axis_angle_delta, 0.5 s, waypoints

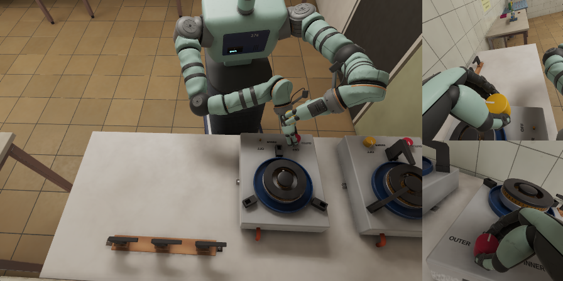R 549 123 894, 15 47 -87, 94 -33 -2, 28, tips 13 18 104, 18 59 105, 3 59 105. L 590 42 1101, -43 -19 -89, -40 92 0, 29, tips 13 -17 104, 17 -58 105, 3 -59 105. Base. Camera 988 -216 1673, -52 3 -85, 11 99 -4

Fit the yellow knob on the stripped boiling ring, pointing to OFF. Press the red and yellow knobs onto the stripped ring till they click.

right position: 0.0 0.0 -0.4; gripper: 2.7; thumb: 0.0 -0.1 0.0; index: 0.0 0.0 0.0; middle: 0.0 0.0 0.0
left position: 0.0 0.0 0.0; gripper: 1.4; thumb: 0.1 -1.7 -0.4; index: -0.1 1.2 -0.3; middle: 0.1 0.5 -0.2
base: 0.0 0.0 0.0
